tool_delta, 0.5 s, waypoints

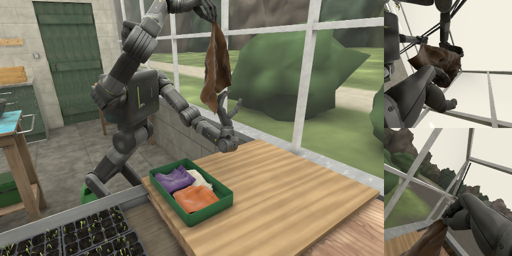R 93 -76 1038, 65 75 -16, 70 -66 -27, 0, tips 14 40 125, 22 50 126, 3 51 125, -12 47 122, -27 49 109. L 180 248 1015, 59 -73 35, 80 60 -8, 48, tips 15 -15 124, 21 -78 126, 4 -78 125, -13 -79 122, -27 -81 109. Base. Camera 1379, -1 36 93, 100 4 0

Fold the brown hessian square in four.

R500500500t502515495i499492497m500497498l500500500 L496490512503490508499t500500500i500500500m500500500r500500500l500500500 B500500500
